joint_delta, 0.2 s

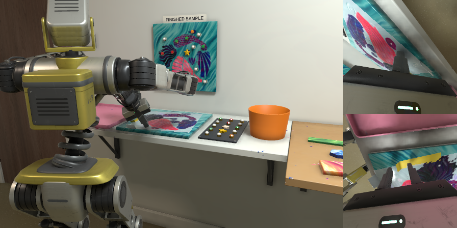R joints 72 31 -76 104 -104 98 -8, 420 -98 46, 0 0 -100, 98 -21 0, 40. L joints 99 -15 -112 105 -126 66 -36, 334 -176 37, 49 -31 -82, -8 92 -39, 0. Torso joints 340. Base. Camera -869 -394 416, 96 8 -27, 8 -100 -2

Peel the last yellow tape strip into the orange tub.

R489502493498488488497500 L490497490494490495504500 B500500500
